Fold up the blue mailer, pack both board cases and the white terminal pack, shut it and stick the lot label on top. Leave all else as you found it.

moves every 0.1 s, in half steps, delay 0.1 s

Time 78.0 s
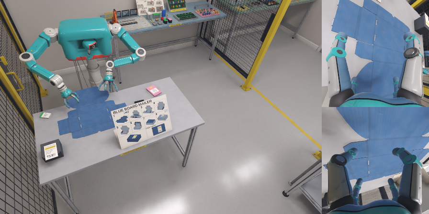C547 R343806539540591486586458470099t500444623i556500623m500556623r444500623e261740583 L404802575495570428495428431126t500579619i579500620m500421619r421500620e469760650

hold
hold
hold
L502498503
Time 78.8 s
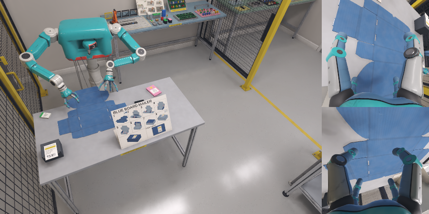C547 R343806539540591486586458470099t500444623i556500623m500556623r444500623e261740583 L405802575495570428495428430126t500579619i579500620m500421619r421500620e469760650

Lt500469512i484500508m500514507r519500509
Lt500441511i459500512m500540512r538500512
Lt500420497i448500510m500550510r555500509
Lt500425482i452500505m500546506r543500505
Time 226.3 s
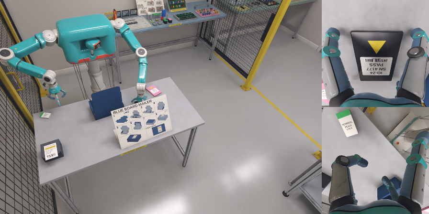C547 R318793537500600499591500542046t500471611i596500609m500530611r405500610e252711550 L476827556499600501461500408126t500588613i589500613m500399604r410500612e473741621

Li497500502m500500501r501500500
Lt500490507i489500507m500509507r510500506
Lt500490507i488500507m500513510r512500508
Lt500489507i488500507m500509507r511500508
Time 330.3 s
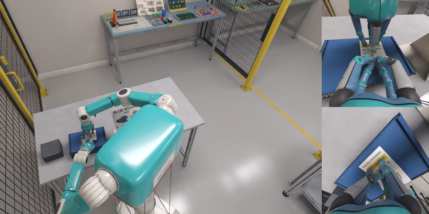C547 R391807466499600502532503405000t500519613i518500631m500522630r482500631e458733486 L395804448496544590560429538007t500509623i510500622m500489622r490500622e401774328

L503496498t500508500i507500501m500491500r488500501
Rm500491498 Li506500501m500495500r488500501
Rm500494499 Lm500498501r490500501
Rt500502497m500496499 Lr494500501
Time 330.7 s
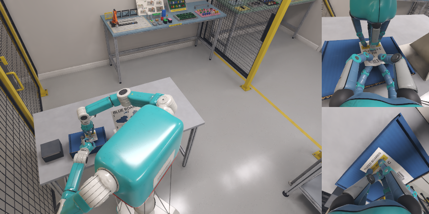C547 R391807466499600503532503405000t500518614i518500631m500521630r482500631e458733486 L396803448496544590560429537023t500517623i516500622m500481622r479500623e401774328

Rm500497499
hold
Rm500497500 Lr500500501
Rm500497500 Lr501500500
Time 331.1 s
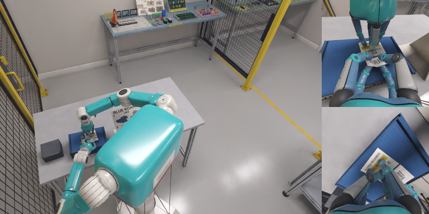C547 R391807466499600503532503405000t500518613i518500631m500522630r482500631e458733486 L396803448496544590560429537023t500518623i517500623m500481623r475500623e401774328

Rm500496500 L499498498r502500500
L495498498r503500500
Rm500496499 L492498498r504500500
Rm500494498 L489498497r505500499
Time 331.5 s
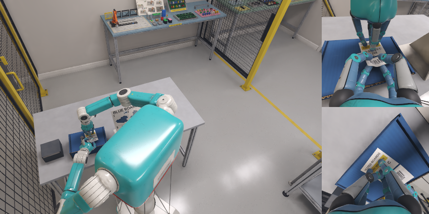C547 R391807466499600503532503405000t500517613i518500631m500522631r482500631e458733486 L395803448496544590560429537023t500518623i517500623m500481623r475500624e401773328

Rm500495498 L492498498r506500499
Rm500494498 L493498499r506500498
Rm500499500
Lr504500499
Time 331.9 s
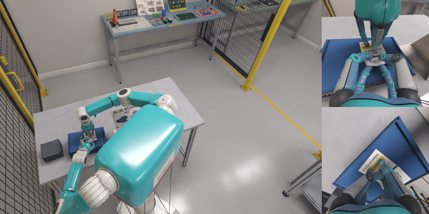C547 R391807466499600503532503405000t500518613i518500631m500521630r482500631e458733486 L394803448496544590560429537023t500518623i517500623m500481623r479500623e400773328

Rm500500501
Rm500499500
hold
Rm500496499 L504496491
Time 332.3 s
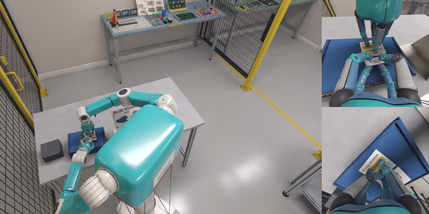C547 R391807466499600503532503405000t500518613i518500631m500522631r482500631e458733486 L393803448496544590560429537023t500518623i517500623m500481623r482500623e400772328

Rm500495498 L507494480
Rt500502498m500494498 L507492475
Rm500493498 L504490475
Rm500499500 L484482472500496500500
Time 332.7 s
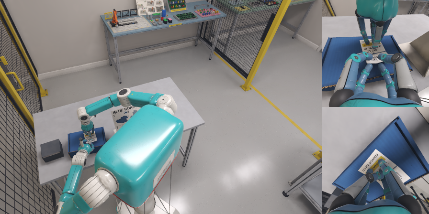C547 R391807466499600503532503405000t500518613i518500631m500521630r482500631e458733486 L394803444496544590560429537023t500518623i517500623m500481623r482500623e400773324

Ri501500500m500500501 L456474467500492500500
Rm499500500 L433470467500492500500
Ri501500500 L423470465500492500500
Ri500500499m500498499 L415472467500494500500
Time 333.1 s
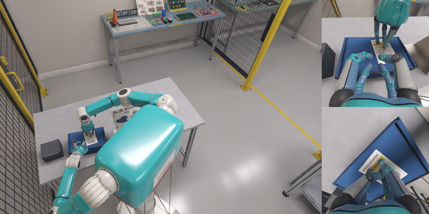C547 R391807466499600503532503405000t500518613i518500631m500522631r482500631e458733486 L384798437491544589558429540023t500518623i517500623m500481623r482500623e397769318

Rt500502498i499500500 L412478469500496500500
L409480469
Rt500502498m500498500 L409480469e433406492
Rm500497500 L418482473500498500500e438404500
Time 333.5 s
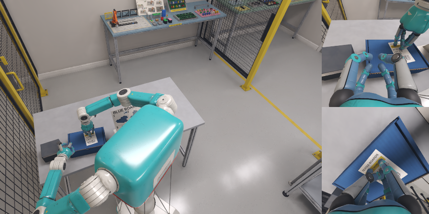C547 R391807466499600503532503405000t500518612i518500631m500522630r482500631e458733486 L367794431489544589557429542023t500518623i517500623m500481623r482500623e386757314

Rt500502498m500498500 L434484477e448408509
L448488481
Rm500497500 L453488483
L471492489
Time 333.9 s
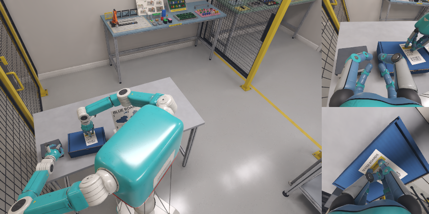C547 R391807466499600503532503405000t500518612i517500631m500522631r482500631e458733486 L351791426488544589557429542023t500518623i517500623m500481623r482500623e374736315

Rt500503498m500496499 L493496495
Rt500502498m500495499
Rm500494498
hold
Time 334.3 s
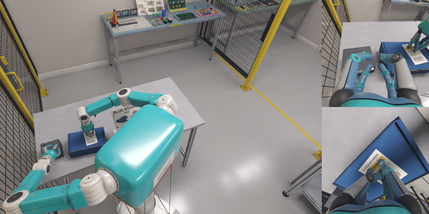C547 R391807466499600503532503405000t500518613i517500631m500522631r482500631e458733486 L348790425488544589557429542023t500518623i517500623m500481623r482500623e370727319

hold
Rt500503498m500496499
L503498501
Rm500497500
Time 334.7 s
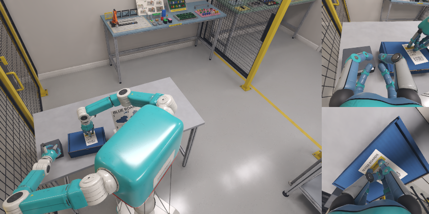C547 R391807466499600503532503405000t500518612i517500631m500522630r482500631e458733486 L348790425488544589557429542023t500518623i517500623m500481623r482500623e370727319

Rt500502498m500499500 L502498499500498500500
hold
Rt500501498m500498499
R502502499m500497499
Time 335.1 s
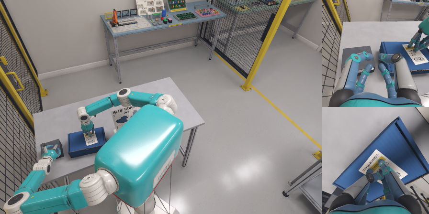C547 R391807466499600503532503405000t500518612i517500631m500522631r482500631e458733486 L349791425488544589556429543023t500518623i517500623m500481623r482500623e371729318

R503504501497500499500m500496499
R501506502495500498500
R501508502495500498500t500502499m500495499
R501508502496500497500t500502498m500498500
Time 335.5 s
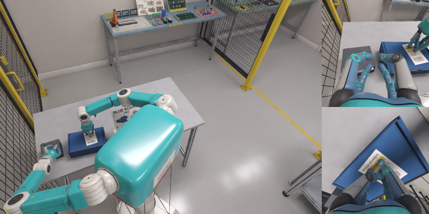C547 R391808466500600501532501405000t500518612i517500631m500522630r482500631e458733486 L349790425488544589556429543023t500518623i517500623m500481623r482500623e371729318

Rm500499500
Rt500502498m500499500
Rt500502498i500500499
hold
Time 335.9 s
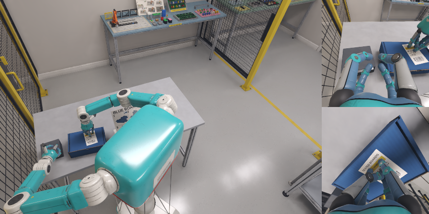C547 R391808466501600499532499405000t500518612i518500631m500523631r483500630e458733485 L349790425488544589556429543023t500518623i517500623m500481623r482500623e371729318

Rt500503498i502500500
Rt500503497i500500499
R506508494t500503498i501500500
R510508485
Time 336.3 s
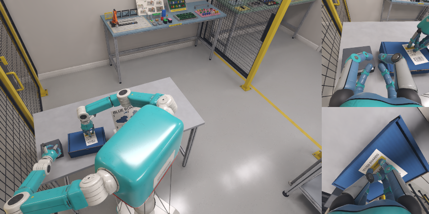C547 R391808466500600500532499405000t500519611i519500630m500523631r483500630e458733485 L349790425488544589556429543023t500518623i517500623m500481623r482500623e371729318

R514506476i503500501
R514506472m500497499
R512506473i502500501
R512506473i501500501m500497499r498500501
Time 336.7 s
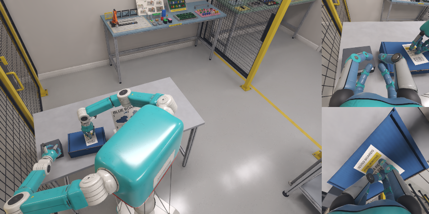C547 R392808462500600500532500405000t500520612i519500630m500523631r483500630e458734486 L349791425488544589556429543023t500518623i517500623m500481623r482500623e371729318

R512506473m500498500
R514506472t500502498i498500500r498500500
R514506472i499500500r500500499
R512506473r503500499
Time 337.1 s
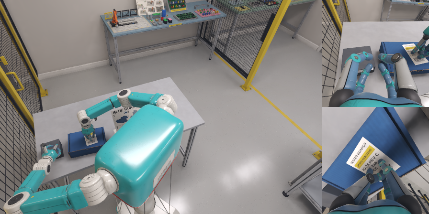C547 R394808457500600500532500405000t500520611i517500631m500524631r482500631e458734485 L349791425488544589556429543023t500518623i517500623m500481623r482500623e371729318

R512504473498500501500r500500499
R512504473i501500500r501500500
R509504479i502500500m500497499r494500501
Rm500496499
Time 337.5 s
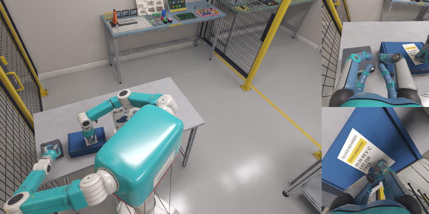C547 R396808452500600499532499405000t500520611i515500630m500523631r489500629e458735485 L349791425488544589556429543023t500518623i517500623m500481623r482500623e371729318

Rt500501498i504500501m500496499
Rt500502498
R503502496m500495499 Lt500503500i503500500m500498500r497500500
R504474495t500502498i505500501m500496499 L503490498t500511500i511500500m500490500r489500500
R506432494i506500501m500498500 L505482497t500519500i519500500m500481500r481500500
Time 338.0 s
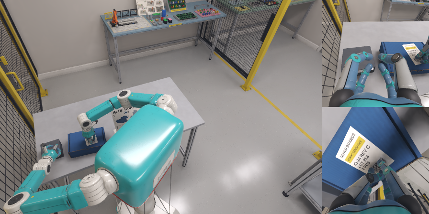C547 R396808452500600499532499405000t500520611i515500630m500523630r487500630e458735485 L349791425488544589556429543024t500518623i518500623m500481623r482500623e371729318

R509404492i502500500m500499500 L505476497t500525500i526500500m500475500r475500500
R523400487i499500500 L508476498m500479500r479500500
R531404482t500501499 L508476498t500511500
R537404479 L505476497i506500500
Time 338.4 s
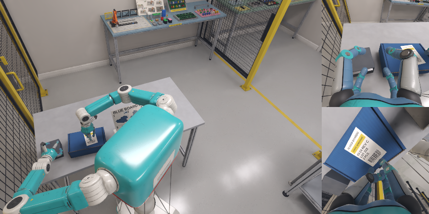C547 R399791450500600499532499405000t500520611i519500631m500524631r487500630e459728490 L349787425488544589556429543069t500542623i540500623m500460624r460500623e372730315

R538406478 L505474497
R538408478t500502498e504452519 L507476496m500499500
R528436484t500501499 L506482499
R514472492t500502498
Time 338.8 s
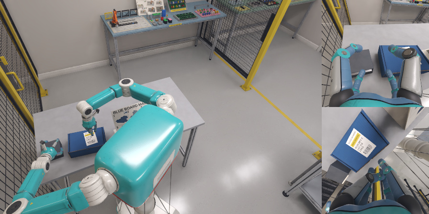C547 R406772446500600499532499405000t500520611i518500631m500524631r487500630e460718495 L350782425488544589556429543079t500546623i546500623m500454623r454500623e373731311

R503494498 L502496499
Rt500502499 L502498499
Rt500502498
hold
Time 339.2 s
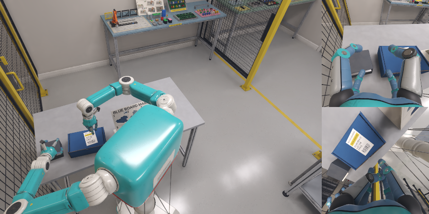C547 R408768445500600499532499405000t500520611i518500631m500524631r487500630e460716496 L350781425488544589556429543079t500546623i546500623m500454623r454500623e373731311

Rm500497499
hold
Rt500501499
Rt500502499
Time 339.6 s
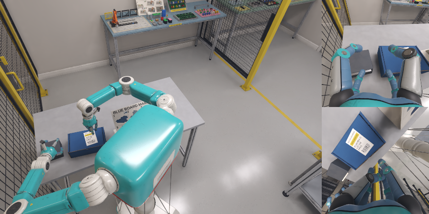C547 R408768445500600499532499405000t500520611i518500631m500524630r487500630e460716496 L350781425488544589556429543079t500546623i546500623m500454623r454500623e373731311

Rt500501499
Rt500502498
hold
Rt500501499
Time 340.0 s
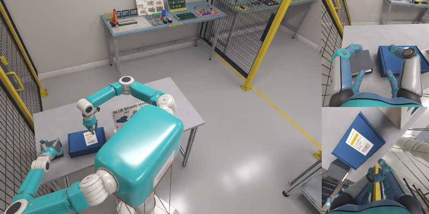C547 R408768445500600499532499405000t500520611i518500631m500524630r487500630e460716496 L351781425488544589556429543079t500546623i546500623m500454623r454500623e373731311

Rt500502499
hold
Rm500497500
Rt500501498
hold
hold
Rt500502498
Rt500502499
hold
hold
hold
Rm500497499
Rt500501498
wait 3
Rt500502498
Rt500502499
done
